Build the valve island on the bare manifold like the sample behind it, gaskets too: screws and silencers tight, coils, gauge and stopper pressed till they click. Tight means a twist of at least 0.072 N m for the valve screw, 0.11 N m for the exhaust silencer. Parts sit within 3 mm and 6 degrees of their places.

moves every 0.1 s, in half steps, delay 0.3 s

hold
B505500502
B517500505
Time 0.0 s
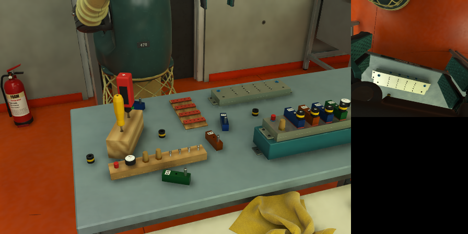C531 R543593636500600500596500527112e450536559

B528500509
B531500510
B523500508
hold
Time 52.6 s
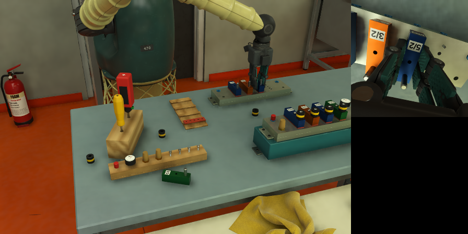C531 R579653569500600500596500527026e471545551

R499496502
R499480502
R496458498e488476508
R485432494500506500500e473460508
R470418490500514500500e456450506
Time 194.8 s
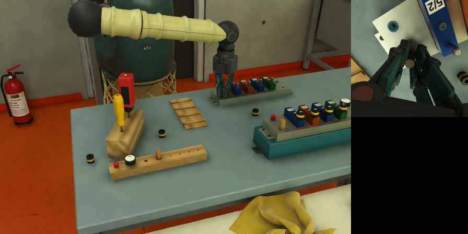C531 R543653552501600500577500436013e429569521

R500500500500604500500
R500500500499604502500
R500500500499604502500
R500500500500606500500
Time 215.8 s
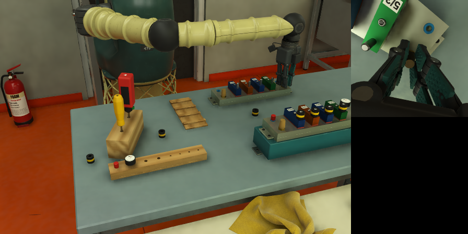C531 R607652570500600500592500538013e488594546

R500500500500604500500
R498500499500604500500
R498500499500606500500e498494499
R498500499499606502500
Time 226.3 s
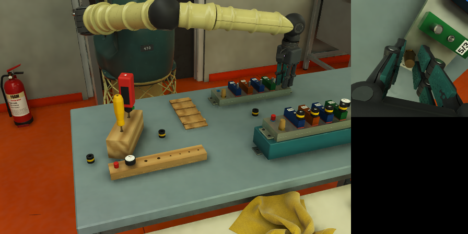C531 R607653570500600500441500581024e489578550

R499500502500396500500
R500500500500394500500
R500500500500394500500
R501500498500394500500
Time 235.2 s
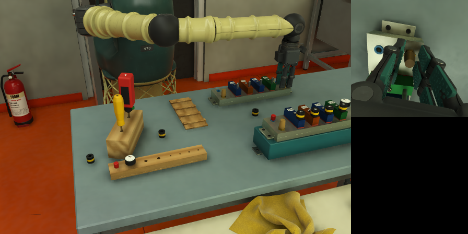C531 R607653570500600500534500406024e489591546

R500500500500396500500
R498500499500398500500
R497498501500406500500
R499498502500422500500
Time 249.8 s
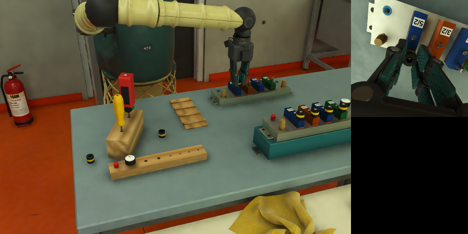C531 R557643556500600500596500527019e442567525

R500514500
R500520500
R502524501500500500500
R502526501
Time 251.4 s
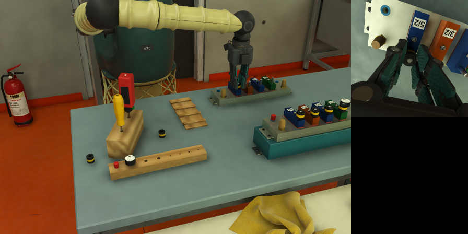C531 R557646556500600500596500527019e442567525

hold
R498490499
R498472499
R482460486
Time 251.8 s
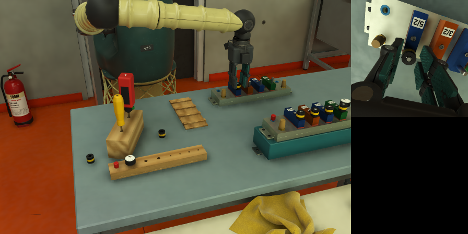C531 R558645556500600500596500527030e442567525

R454464464
R428476443500500500510
R415494433
R412508429
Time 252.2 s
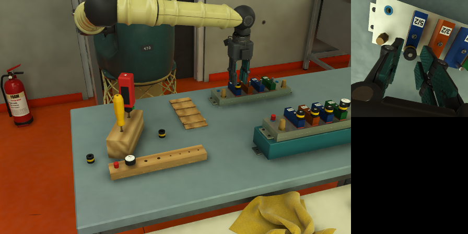C531 R555639554500600499596500527030e436564524

R414516430
R412518429
R412516429
R414516430
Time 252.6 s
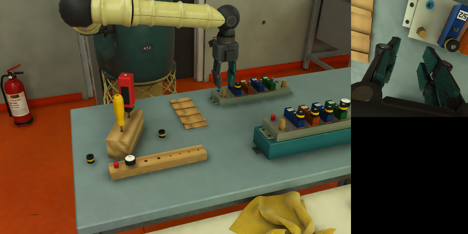C531 R537638539501600499596499527040e416565520

R414518430
R414518430
R414516430
R414516430
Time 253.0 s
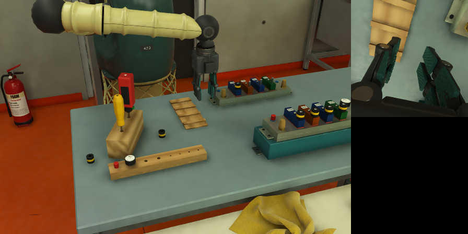C531 R518642524501600500596499527040e396569518

R413514432
R420514437
R431512446e441520508
R447510456
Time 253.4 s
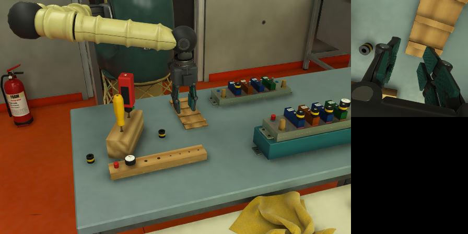C531 R499646508501600500596499527040e377572519

R465506470
R481502483
R494500493500498500500
hold
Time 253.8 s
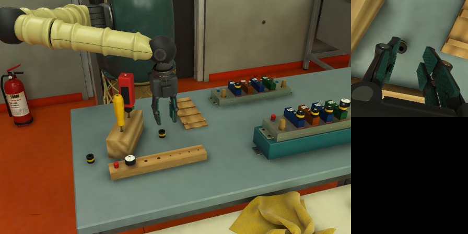C531 R486648497501600500596499527040e367576521

hold
hold
hold
hold
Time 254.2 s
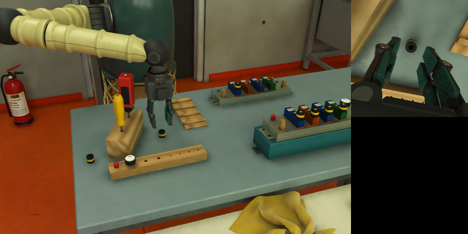C531 R484648496501600500596499528040e366576521

R502498501
hold
hold
R502500501
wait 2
Re504474506
Re511450511
R501498503e514440514
Re515440515
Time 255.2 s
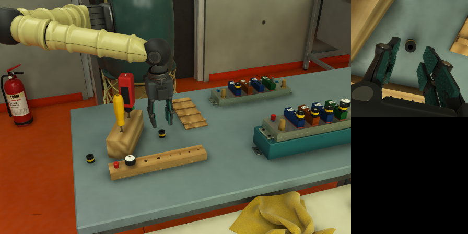C531 R484648496501600500596499528040e367574522

Re519440517
Re521442517
Re522442520
Re524442521
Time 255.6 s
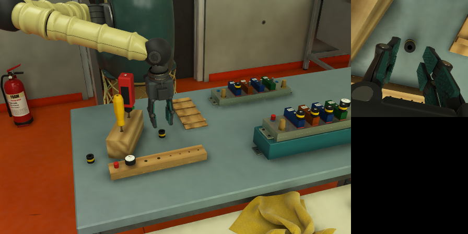C531 R484648496501600500596499528040e370561525

Re526444521
Re521456517
hold
hold
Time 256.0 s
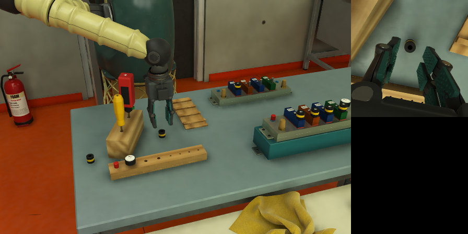C531 R484648496501600500596499528040e376549529

hold
hold
hold
R501514503
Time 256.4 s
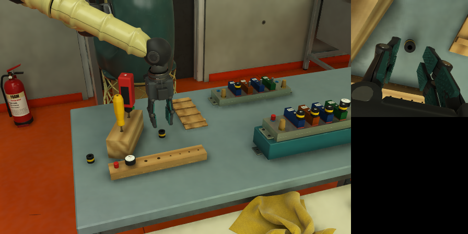C531 R484648496501600500596499528040e377546530

R502532505499502502500
R502544505
R501542503500500500500
R499534502
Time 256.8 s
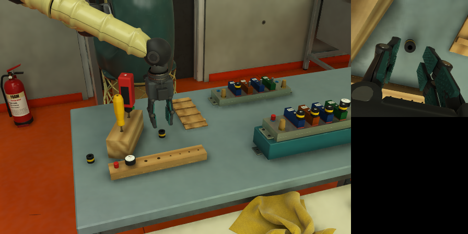C531 R484650496500600500596500528040e378547529

R499522502
R501514503
R502508501
hold
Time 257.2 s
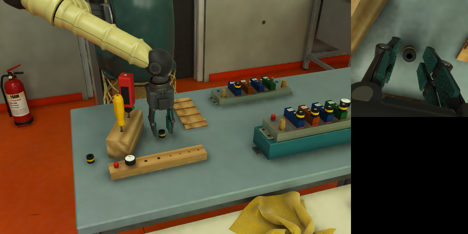C531 R484658497500600500596500527040e379551527

hold
R499500502500500500460
hold
hold
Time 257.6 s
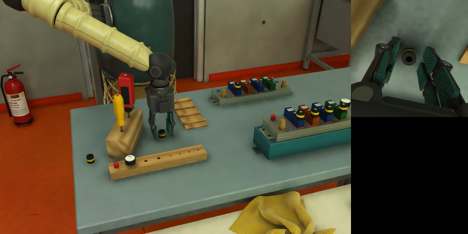C531 R484660497500600500596500527040e379551527

hold
hold
hold
R507482505
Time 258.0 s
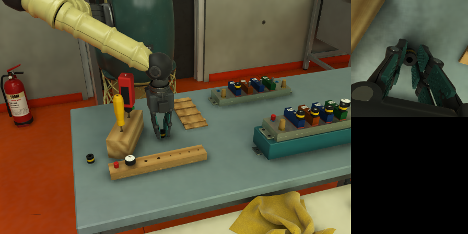C531 R484660497500600500596500527019e379551527

R515464511
R539450527
R562448545e546464510
R579452556e563460511
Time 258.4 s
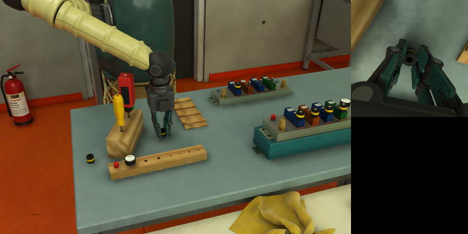C531 R486657498500600500596500527019e380549528

R585458561e569466511
R586464564
R588468564
R590470565
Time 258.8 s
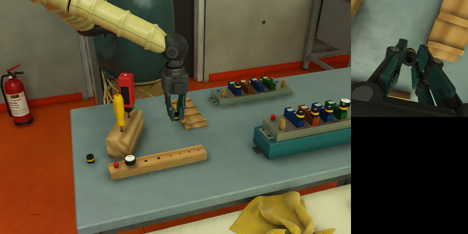C531 R501646509500600499596500527019e392542530

R590470565
R588472564e579478517
R588474564e582480521
R590476565e582486523
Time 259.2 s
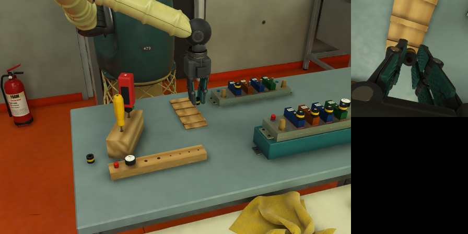C531 R520640523500600499596501527019e408537532

R590478565e582490523
R589480567e583492525
R589484567e582494527
R592490566e586500529
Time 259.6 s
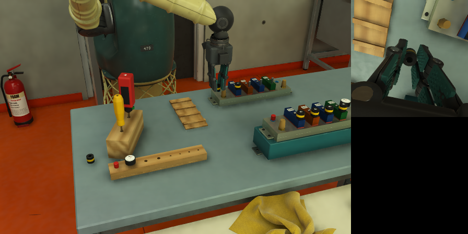C531 R539635537500600500596501527019e427534537

R586496564e583504530
R576504557e574508526
R563510547e563510521
R545512532
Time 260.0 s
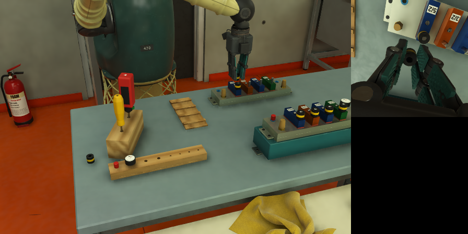C531 R561633553499600500596501527019e445534544

R528512520
R513506510
hold
hold
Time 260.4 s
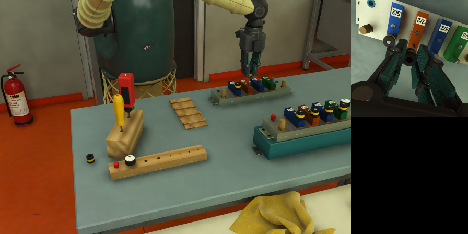C531 R569635559500600500596501527019e456536547

hold
hold
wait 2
R498500499
hold
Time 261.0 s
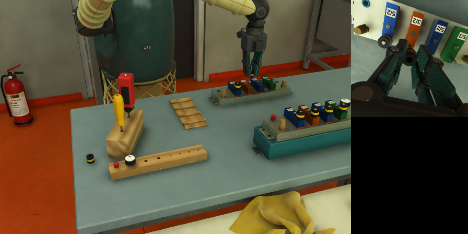C531 R569635559500600500596500527019e456536547

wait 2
R500512500
R500524500
R500534500
R500534500
